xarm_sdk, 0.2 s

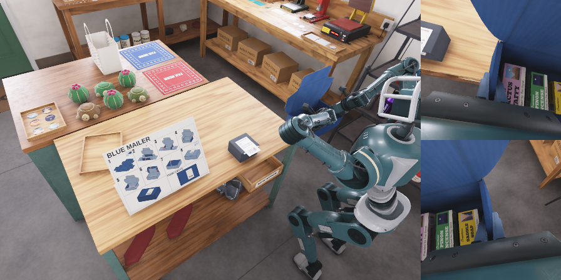R 403 -117 152, 62 0 -79, -1 -100 0, 9. L 408 123 151, 63 -1 -78, 0 -100 0, 9. Base. Camera -127 1080 1054, 55 -42 -72, -57 -82 4
right.set_servo_cartesian([402.9, -117.0, 152.0, -179.7, -38.2, -0.6])
right.set_gripper_position(68)
left.set_servo_cartesian([407.9, 123.5, 151.2, 179.6, -38.8, 0.0])
left.set_gripper_position(69)
base.move(0.0, 0.0, 0.0)

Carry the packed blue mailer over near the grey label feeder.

right.set_servo_cartesian([402.6, -117.5, 152.4, -179.5, -38.3, -0.6])
right.set_gripper_position(0)
left.set_servo_cartesian([407.7, 123.1, 151.6, 179.7, -38.8, 0.0])
left.set_gripper_position(1)
base.move(3.0, -7.7, 1.1)
